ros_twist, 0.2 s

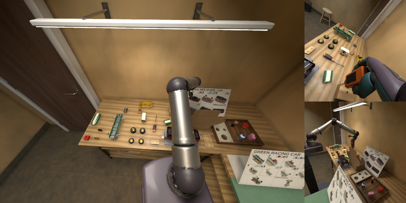R 601 -148 267, -4 2 -100, 35 93 0, 35, tips 2 21 123, 22 68 125, 6 74 125, -13 67 122, -28 103 103. Base. Camera 23 141 926, 67 -10 -74, -15 -99 0

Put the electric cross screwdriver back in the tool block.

twist: {linear: {x: 0.156, y: -0.067, z: -0.041}, angular: {x: 0.02, y: 0.01, z: -0.10}}
gripper: {position: 0.020}
thumb: {thumb_x: 0.000, thumb_y: 0.000, thumb_z: 0.000}
index: {index_x: 0.000, index_y: 0.000, index_z: 0.000}
middle: {middle_x: 0.000, middle_y: 0.000, middle_z: 0.000}
ring: {ring_x: 0.000, ring_y: 0.000, ring_z: 0.000}
little: {little_x: 0.000, little_y: 0.000, little_z: 0.000}
cmd_vel: {linear: {x: 0.000, y: 0.000}, angular: {z: 0.00}}
